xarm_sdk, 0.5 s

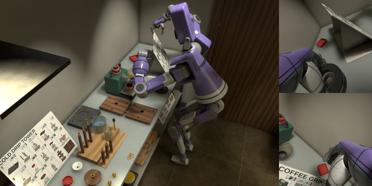R 422 -250 384, 0 0 -100, 99 15 0, 61, tips 15 9 125, 24 84 125, 7 85 126, -10 41 66. L 445 28 180, 0 0 -100, -52 86 0, 78, tips 15 4 125, 24 -89 125, 6 -90 125, -10 -43 55. Base. Camera -195 1593 1313, 30 -71 -64, -92 -39 1
right.set_servo_cartesian([422.3, -250.1, 383.8, 180.0, 0.2, 98.8])
right.set_gripper_position(540)
right.move_thumb(15.1, 8.5, 124.7)
right.move_index(24.0, 84.1, 125.5)
right.move_middle(6.7, 84.9, 125.6)
right.move_ring(-9.8, 40.5, 65.8)
left.set_servo_cartesian([445.4, 28.3, 180.0, 180.0, 0.0, -148.9])
left.set_gripper_position(692)
left.move_thumb(14.8, 3.7, 125.2)
left.move_index(24.1, -89.0, 125.5)
left.move_middle(6.1, -89.9, 125.1)
left.move_ring(-9.9, -42.8, 55.4)
base.move(0.0, 0.0, 0.0)

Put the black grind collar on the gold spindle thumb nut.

right.set_servo_cartesian([422.3, -250.3, 383.9, 180.0, 0.2, 98.8])
right.set_gripper_position(538)
right.move_thumb(15.1, 8.4, 124.7)
right.move_index(23.9, 84.5, 125.5)
left.set_servo_cartesian([501.5, 66.2, 242.3, 179.8, -0.1, -127.3])
left.set_gripper_position(562)
left.move_thumb(15.7, -14.3, 127.2)
left.move_index(22.8, -77.4, 125.4)
left.move_middle(6.3, -81.5, 124.2)
left.move_ring(-9.9, -42.9, 55.3)
base.move(-0.1, 0.0, 0.0)
